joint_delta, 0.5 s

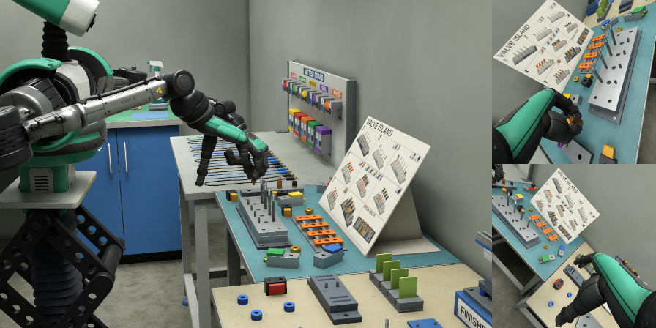R joints 123 95 -109 129 85 -64 16, 407 -304 253, 1 -1 -100, 94 35 1, 96, tips 15 -12 123, 23 106 124, 6 106 125, -10 40 66, -21 39 60. L joints 71 72 -82 101 83 -41 -5, 509 291 89, 1 1 -100, -84 55 0, 6, tips 15 -35 124, 24 -55 125, 6 -56 125, -10 -41 57, -21 -40 52. Torso joints 322. Base. Camera 362 -1492 582, 7 97 -25, 100 -8 -2

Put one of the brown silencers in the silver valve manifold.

R502500502500502498501500t500500500i499500500m499500500r500500500l500500500 L536415462544300458795494t502484495i498508497m500508496r499498498l500498498 T498 B500500500
